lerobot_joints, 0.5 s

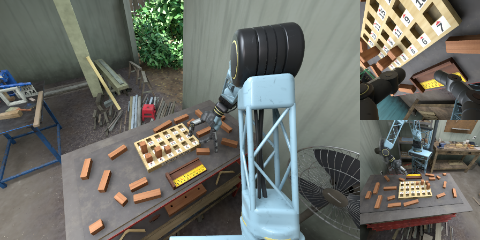R joints -8 32 -16 108 45 65 69, 645 96 161, -15 55 -82, -30 -82 -49, 49, tips 0 -38 176, 30 125 157, 0 35 178, -30 124 157. Torso joints 493. Base. Camera 24 202 823, 76 -1 -65, -2 -100 0
{"j1.pos": -7.6, "j2.pos": 31.9, "j3.pos": -16.1, "j4.pos": 108.0, "j5.pos": 45.1, "j6.pos": 65.1, "j7.pos": 69.1, "grip.pos": 32, "thumb_x.pos": 0.0, "thumb_y.pos": -37.7, "thumb_z.pos": 175.9, "index_x.pos": 30.3, "index_y.pos": 124.7, "index_z.pos": 156.8, "middle_x.pos": 0.0, "middle_y.pos": 35.1, "middle_z.pos": 177.9, "ring_x.pos": -30.3, "ring_y.pos": 124.5, "ring_z.pos": 156.8, "t1.pos": 492.6, "forward.pos": 0.0, "left.pos": 0.0, "turn_left.pos": 0.0}

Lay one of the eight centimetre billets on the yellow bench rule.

{"j1.pos": -12.2, "j2.pos": 34.4, "j3.pos": -27.9, "j4.pos": 109.9, "j5.pos": 49.6, "j6.pos": 64.3, "j7.pos": 113.7, "grip.pos": 33, "thumb_x.pos": 0.0, "thumb_y.pos": -37.3, "thumb_z.pos": 175.9, "index_x.pos": 30.3, "index_y.pos": 124.7, "index_z.pos": 156.7, "middle_x.pos": 0.0, "middle_y.pos": 35.1, "middle_z.pos": 177.8, "ring_x.pos": -30.3, "ring_y.pos": 124.5, "ring_z.pos": 156.7, "t1.pos": 492.7, "forward.pos": 0.0, "left.pos": 0.0, "turn_left.pos": 0.0}
